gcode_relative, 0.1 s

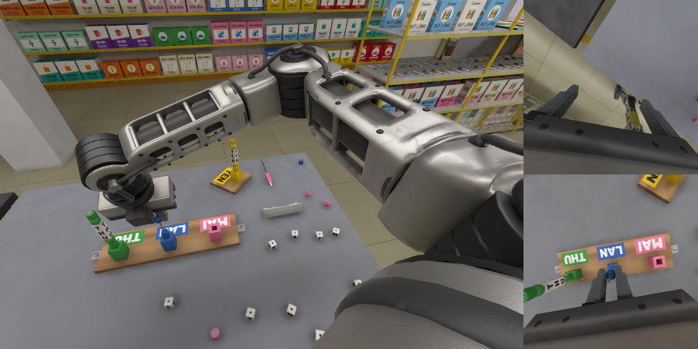R 480 -72 125, 31 -14 -94, -40 -91 0, 16. L 385 371 202, 0 0 -100, 0 -100 0, 110. Base. Camera 106 -53 500, 59 -48 -65, -63 -78 0

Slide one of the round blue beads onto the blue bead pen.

T1 G91 G1 X0.0 Y0.1 Z-10.3 A0.0 B0.0 C0.0 S0.0
